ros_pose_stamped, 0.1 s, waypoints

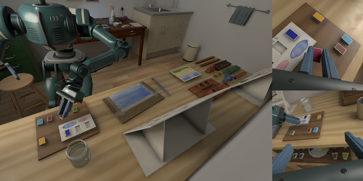R 441 -141 142, 73 57 -38, 56 -82 -14, 110. L 585 108 61, 47 -45 -76, -69 -73 1, 18. Base. Camera 1005 303 531, -72 23 -65, 24 97 7
right_pose: {position: {x: 0.4412, y: -0.1411, z: 0.1423}, orientation: {x: -0.804, y: -0.210, z: -0.511, w: 0.219}}
right_gripper: {position: 0.1100}
left_pose: {position: {x: 0.5854, y: 0.1076, z: 0.0608}, orientation: {x: 0.873, y: -0.345, z: 0.320, w: 0.132}}
left_gripper: {position: 0.0179}
base: {forward: 0.0000, left: 0.0000, turn_left: 0.000}

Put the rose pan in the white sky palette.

left_pose: {position: {x: 0.6075, y: 0.1278, z: 0.0626}, orientation: {x: 0.907, y: -0.241, z: 0.333, w: 0.094}}
left_gripper: {position: 0.0122}
base: {forward: 0.0002, left: 0.0000, turn_left: 0.000}
